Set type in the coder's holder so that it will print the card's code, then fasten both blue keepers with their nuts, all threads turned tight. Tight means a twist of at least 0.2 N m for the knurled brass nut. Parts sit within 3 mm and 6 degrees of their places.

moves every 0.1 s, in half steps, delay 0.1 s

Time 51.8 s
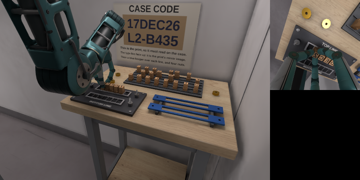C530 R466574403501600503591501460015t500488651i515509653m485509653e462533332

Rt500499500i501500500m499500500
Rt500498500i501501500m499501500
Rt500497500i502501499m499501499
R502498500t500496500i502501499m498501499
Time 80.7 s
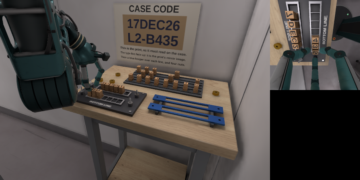C530 R456569391502600501417502444030t500476653i521512652m481511652e459533321

R544476516517566510500
R564484520528590514500t500503500i498499500m502499500
R576492524538602517500t500503499i496498499m504498499
R581496525544602518500t500502500i498499500m501499500
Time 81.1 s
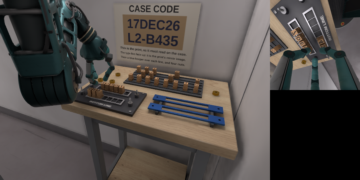C530 R468565395497598521400497501027t500478652i519511652m482511652e459533323

R583500525546602518500t500502499i497498499m503498499
R585502525548602522500t500505498i494496497m506497497
R585502527547600526500t500501500i499499500m501499500
R585502529547600528500t500499501i502501501m498501501
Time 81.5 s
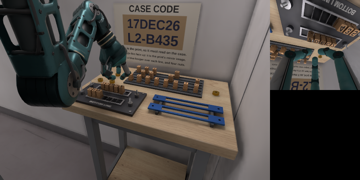C530 R486565402509586551429469563018t500482651i514508650m486508650e459533323

R585502531544600534500
R583500531543600538500
R583500529541600544500
R583500529538598547500
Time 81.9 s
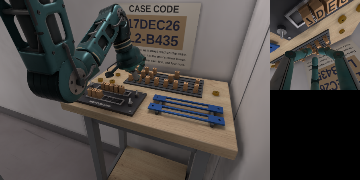C530 R505565409530572562499435576024t500480652i518510652m483510652e462533329

R585498531533596553500
R585498531529594558500
R587498531520592563500
R584500533510588564500
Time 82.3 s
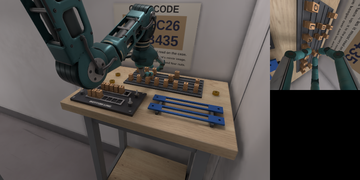C530 R523565415540576552569438537024t500480652i518510652m483510652e474529342

R571500529493570556500
R555502523476552547500
R546502518468542542500
R538508515472536533500
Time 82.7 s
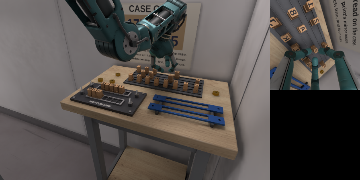C530 R536566420526593525596472506024t500480652i518510652m483510652e494517359

R529516510479530519500
R515520506489518509500
R504516501496506503500
R500510500
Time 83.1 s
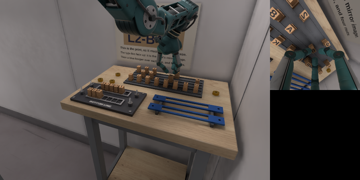C530 R540569421519597511598481494024t500480652i518510652m483510652e501508366

hold
R500500500500500498500
hold
hold
